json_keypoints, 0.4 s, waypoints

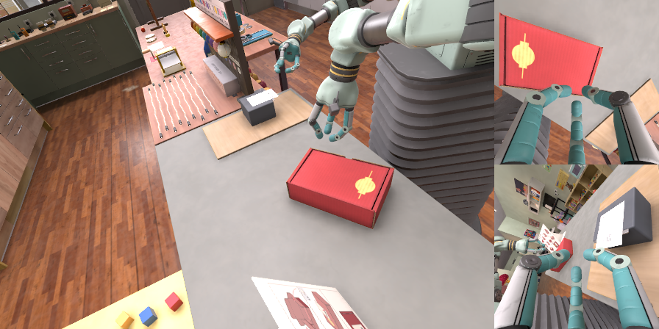R 510 -248 161, 39 90 -20, -8 -18 -98, 26, tips 0 -21 146, 18 10 147, -18 10 147. L 430 237 191, 25 5 -97, 95 19 26, 20, tips 0 18 147, 16 -8 147, -16 -9 146. Base. Camera 524 793 650, 17 -72 -68, -97 -1 -23
{"right": {"points": [462.6, -355.4, 185.6, 511.5, -243.5, 183.8, 507.7, -251.8, 139.1], "thumb": [0.0, -20.6, 146.4], "index": [18.4, 10.3, 146.6], "middle": [-18.2, 9.9, 146.6]}, "left": {"points": [399.0, 230.9, 306.9, 448.3, 241.1, 196.2, 410.8, 233.7, 185.9], "thumb": [0.0, 17.8, 146.8], "index": [15.6, -8.5, 146.6], "middle": [-15.5, -8.9, 146.5]}, "base": [0.0, 0.0, 0.000]}

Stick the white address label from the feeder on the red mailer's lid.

{"right": {"points": [484.5, -351.3, 122.7, 533.4, -239.4, 120.2, 529.4, -248.1, 75.0], "thumb": [0.0, -21.3, 147.2], "index": [18.3, 10.1, 146.8], "middle": [-18.4, 10.2, 146.7]}, "left": {"points": [399.3, 230.6, 306.8, 448.5, 240.8, 196.1, 411.1, 233.5, 185.8], "thumb": [0.0, 17.9, 146.8], "index": [15.8, -8.7, 146.7], "middle": [-15.2, -8.5, 146.7]}}
